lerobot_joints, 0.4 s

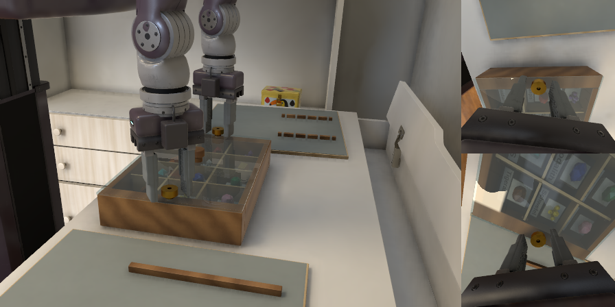R joints 4 28 73 81 9 -2 40, 313 -208 78, 1 -1 -100, 80 60 0, 42. L joints -21 44 47 96 0 -7 -81, 312 92 78, 0 0 -100, 98 -21 0, 42. Torso joints 833. Base. Camera 519 -747 361, -19 91 -37, 98 22 2
{"right_j1.pos": 3.9, "right_j2.pos": 28.0, "right_j3.pos": 72.7, "right_j4.pos": 81.1, "right_j5.pos": 9.0, "right_j6.pos": -2.4, "right_j7.pos": 40.4, "right_grip.pos": 45, "left_j1.pos": -21.0, "left_j2.pos": 43.8, "left_j3.pos": 47.1, "left_j4.pos": 96.2, "left_j5.pos": 0.2, "left_j6.pos": -6.9, "left_j7.pos": -81.0, "left_grip.pos": 45, "t1.pos": 833.4, "forward.pos": 0.0, "left.pos": 0.0, "turn_left.pos": 0.0}

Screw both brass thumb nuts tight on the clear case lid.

{"right_j1.pos": 3.7, "right_j2.pos": 25.3, "right_j3.pos": 70.1, "right_j4.pos": 86.1, "right_j5.pos": 10.4, "right_j6.pos": -2.1, "right_j7.pos": 39.3, "right_grip.pos": 45, "left_j1.pos": -20.9, "left_j2.pos": 40.2, "left_j3.pos": 46.7, "left_j4.pos": 99.0, "left_j5.pos": 0.2, "left_j6.pos": -5.7, "left_j7.pos": -81.1, "left_grip.pos": 45, "t1.pos": 833.5, "forward.pos": 0.1, "left.pos": 0.0, "turn_left.pos": 0.0}
